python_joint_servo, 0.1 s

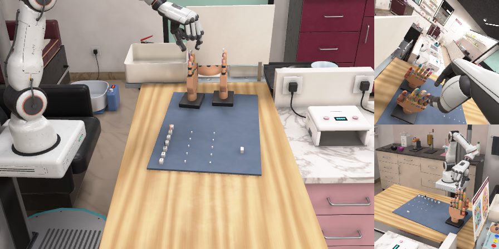R joints -46 12 89 -66 69 57, 602 362 266, 18 -4 -98, 96 -20 18, 20, tips 21 38 176, 21 95 177, 9 62 106, -14 57 94, -30 56 84. Torso joints 434. Base. Camera 724 -1218 823, -8 86 -50, 100 8 -2
arm.servo_j([-0.802, 0.209, 1.558, -1.144, 1.204, 0.990])
arm.gripper.move(0.020)
arm.move_thumb(0.021, 0.038, 0.176)
arm.move_index(0.021, 0.095, 0.177)
arm.move_middle(0.009, 0.062, 0.106)
arm.move_ring(-0.014, 0.057, 0.094)
arm.move_little(-0.030, 0.056, 0.084)
torso.move(0.434)
base.move(0.000, 0.000, 0.000)

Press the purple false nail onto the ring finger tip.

arm.servo_j([-0.798, 0.183, 1.613, -1.148, 1.127, 1.022])
arm.move_thumb(0.021, 0.039, 0.176)
arm.move_index(0.021, 0.097, 0.178)
